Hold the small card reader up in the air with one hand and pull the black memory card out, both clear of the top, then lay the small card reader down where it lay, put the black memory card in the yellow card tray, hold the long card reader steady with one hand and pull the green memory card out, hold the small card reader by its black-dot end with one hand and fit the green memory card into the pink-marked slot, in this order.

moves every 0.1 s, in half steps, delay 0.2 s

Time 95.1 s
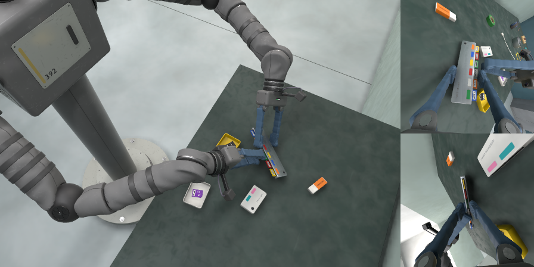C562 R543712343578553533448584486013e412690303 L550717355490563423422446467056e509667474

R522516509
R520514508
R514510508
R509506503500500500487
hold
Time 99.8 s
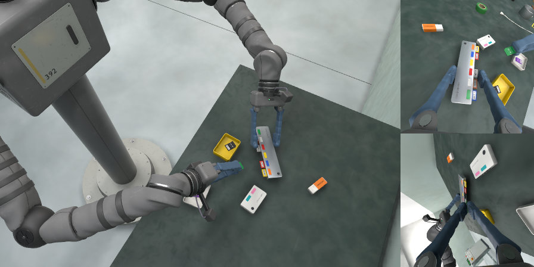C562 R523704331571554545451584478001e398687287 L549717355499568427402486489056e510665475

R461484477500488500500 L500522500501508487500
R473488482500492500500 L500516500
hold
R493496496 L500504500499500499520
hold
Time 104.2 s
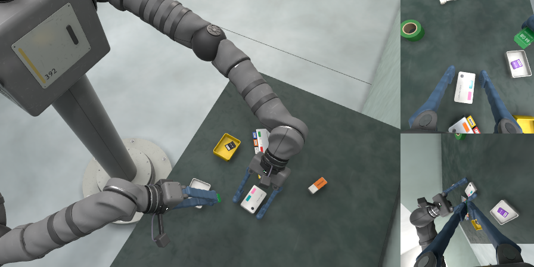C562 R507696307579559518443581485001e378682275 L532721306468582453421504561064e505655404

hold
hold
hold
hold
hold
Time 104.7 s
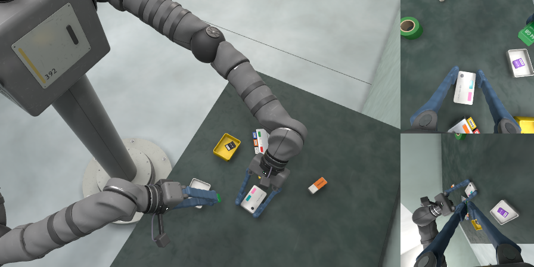C562 R507696307579559518443581485001e378682275 L532722306468582453421504561044e504655403

hold
L500494500
L500484500
L500464497500492506500
L500448494502484513500
L497448492503474520500
L497456489504468525500
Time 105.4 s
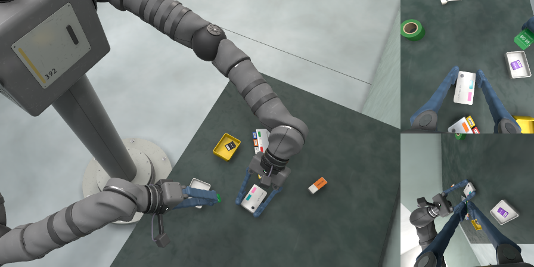C562 R507696307579559518443581485001e378682275 L532719306467582452419503559044e505655405

L497470486504464528500
L497482486505462530500
L497492486505462530500
L497494486505460530500
L498496487504460528500
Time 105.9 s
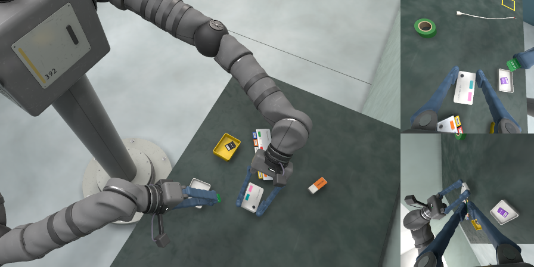C562 R507696307579559518443581485001e378682275 L531711303465577447409485538044e507653406

R503502500 L498496487504460528500
R510508501 L498494487505462530500
R519514504499500499500e511502505 L497494486505462530500
R527520506 L497496486505462530500
R534524507500500497500 L498496487505462527500
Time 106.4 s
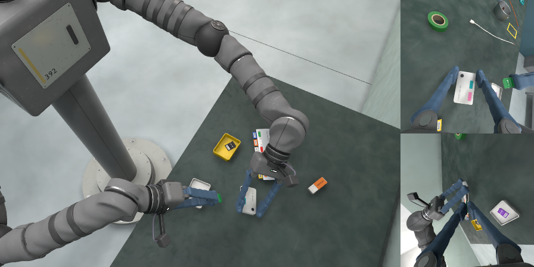C562 R508697307579559518443581485001e378682275 L531710301465572439407464510044e507656410

R536524509 L500496489504464525500
R530522506 L498496490504470523500
R521516506 L498496493503478517500
R516512504 L500496494502486510500
L500498497
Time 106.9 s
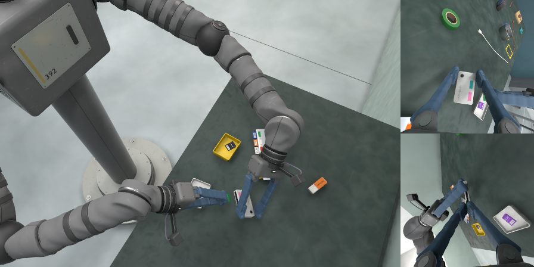C562 R514701308580558518444582485001e383684278 L530709298469568433416447486044e508659413

L500500500500496503500
L500500500
hold
hold
hold
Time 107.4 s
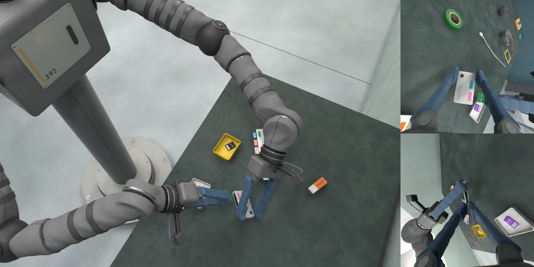C562 R516702308580558518444582485001e385684279 L530709298470567432419444481044e508660414

hold
R504504501
R507506501
R510508504
R509506503499502501500
R509506503
R507504501
R507504501
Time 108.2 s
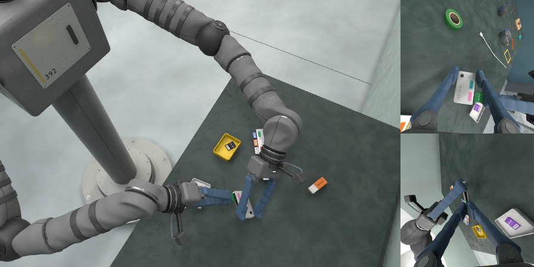C562 R517703309580558518444582485001e386685280 L530709298470567432419444481044e508660414

R506504500
R504504501
hold
R501502501
hold
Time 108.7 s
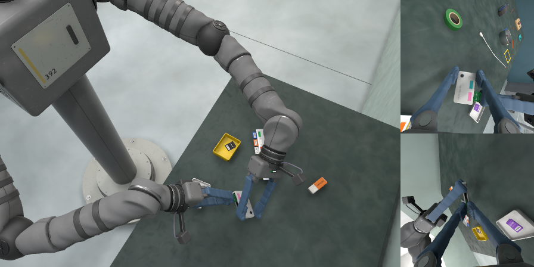C562 R518704309579558517444581485001e387685280 L530709298469567432419444481044e508660414

hold
R503502500
R507504501
R511508502
R514510502
R516512504
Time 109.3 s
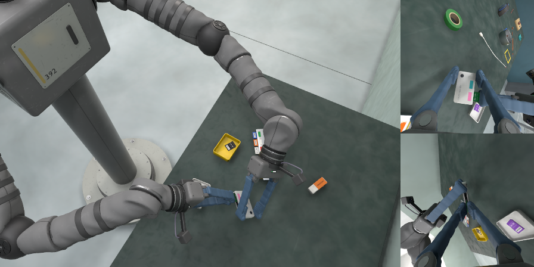C562 R519705309579558517444581485001e388685281 L530709298470567432419444482044e508660414

R516512504
R514510502
R511508502
R509506503
R504504501
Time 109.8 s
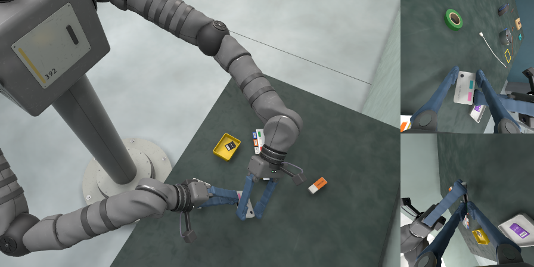C562 R522707310579558517444581485001e390686282 L530709298470567432419445482044e508660414

R500500500
R496498499
R496496499
R496496499
hold
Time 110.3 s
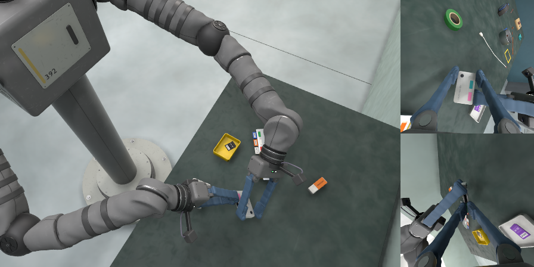C562 R522707310580558517444581485001e390686283 L530709298469567432419444482044e508660414

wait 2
R500500500500500500510
R500500500500500500504
R496496499
R489492498
R474482495
R460470493 L500500500
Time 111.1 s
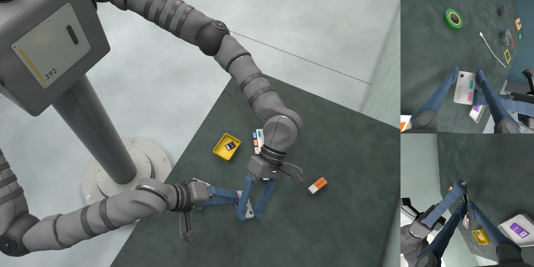C562 R522707310579558517444581485010e390686282 L530709298470567432419444481044e508660414

R452462490 L500502503500506494500
R450458489 L500504506500514489500
R457456490 L500506508498524482500
R462456491 L502508510496532477500
R466458493 L502508513495536473500
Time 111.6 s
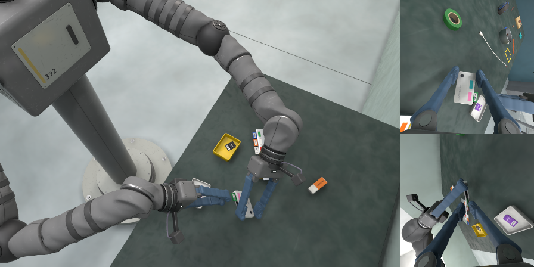C562 R514701308580558517444581485010e383684278 L530709298469568433417447484044e508660414

R467458494 L502510513496538472500
R469458493 L502512513495540470500
R469458493 L502510513495540470500
R467460494 L503510514495540470500
R467460494 L503510514496540472500
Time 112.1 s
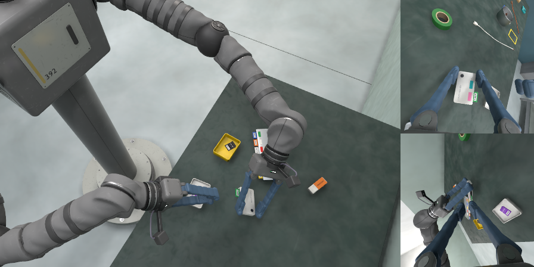C562 R506691307580558517444581485010e378680274 L530711300466572439407463508044e507657410

R470462494e477474481 L502510513496540472500
R473464494 L503510514496538472500
R477472495 L503512514495538470500
R484480496 L503518514495538470500
L502526513496536472500
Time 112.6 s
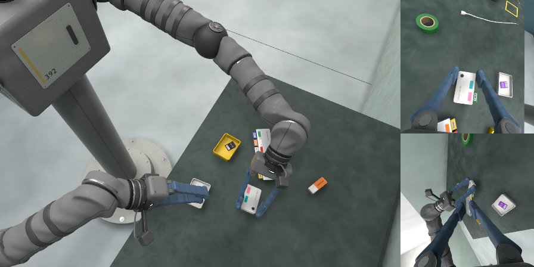C562 R500683305580558517444581485010e374675270 L531714303465577446408484536044e506654406

L503534511498532476500
R499498501 L503534508498526482500
L500532506
L502524504
L501514501500502497500
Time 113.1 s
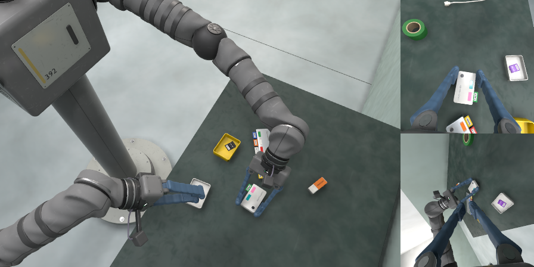C562 R498681305579558517444581485010e372673269 L532719306467582452419502558044e505654404

L500506500499500499519
hold
hold
hold
hold
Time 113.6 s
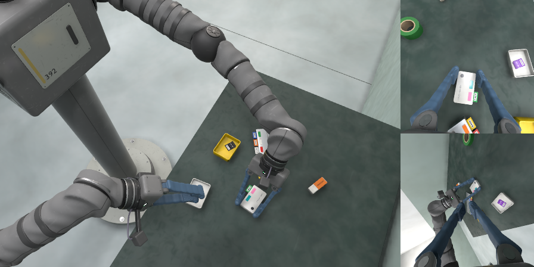C562 R498680305579558517444581485010e372673269 L532722306468582453421504561044e505655404

L500502500
hold
hold
hold
R500500500500500500540 L500488500
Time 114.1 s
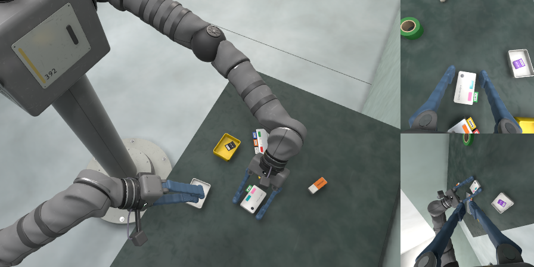C562 R498681305579558517444581485010e372673269 L532722306468582453420504560064e505655404

R500500500500500500540 L499470501
R500500500500500500540 L499442507
R500500500500500500540 L496420519
R500500500500500500540 L493402540
R500500500500500500540 L489392558500502500526
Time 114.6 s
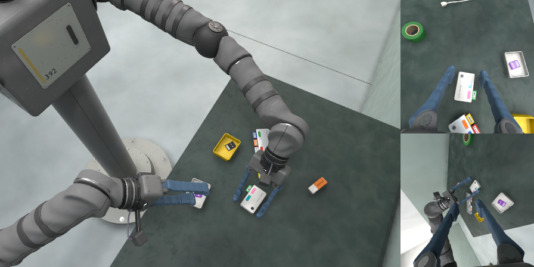C562 R498681305579558517444581485050e372673269 L532716307468582453420504560064e506653406

L487400564e540466589
L488418557
L491448538
L496472521500500503500
L497490509
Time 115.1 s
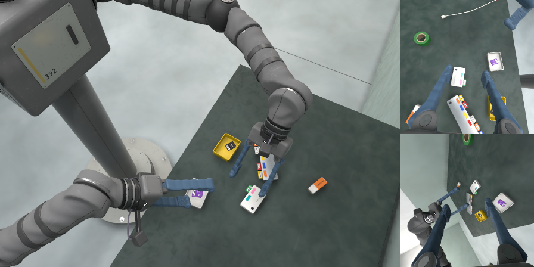C562 R498681305579558517444581485090e372673269 L530696317469582453421505561088e515646423

hold
hold
hold
hold
hold
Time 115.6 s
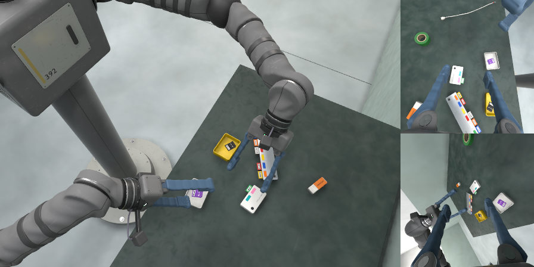C562 R498681305579558517444581485090e372673269 L529694319468582453421504561090e516645426

hold
hold
hold
hold
hold
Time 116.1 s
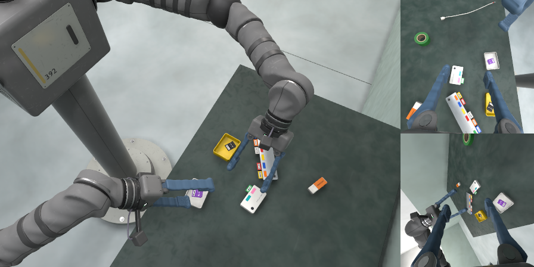C562 R498681305579558517444581485090e372673269 L529694319468582453421504561090e516645426

done
